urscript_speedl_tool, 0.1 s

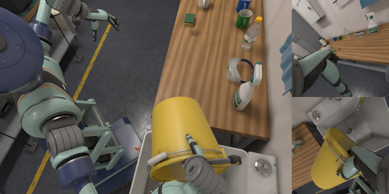R 79 628 185, -13 39 91, 6 92 -39, 0, tips 14 36 124, 21 50 125, 3 51 124, -13 53 122. L -244 604 688, 0 100 0, -86 0 -51, 96, tips 15 12 123, 21 -106 124, 4 -106 125, -13 -107 122. Camera 1787, -9 87 49, 100 10 0

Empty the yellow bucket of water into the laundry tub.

speedl(in_tool([-0.004, 0.012, -0.016, 0.09, 0.02, -0.03]), a=5) # right
rq_move(255) # right
set_thumb([0.000, 0.000, 0.000]) # right
set_index([0.000, 0.000, 0.000]) # right
set_middle([0.000, 0.000, 0.000]) # right
set_ring([0.000, 0.000, 0.000]) # right
speedl(in_tool([0.000, 0.000, 0.000, 0.00, 0.00, 0.00]), a=5) # left
rq_move(0) # left
set_thumb([0.000, 0.000, 0.000]) # left
set_index([0.000, 0.000, 0.000]) # left
set_middle([0.000, 0.000, 0.000]) # left
set_ring([0.000, 0.000, 0.000]) # left
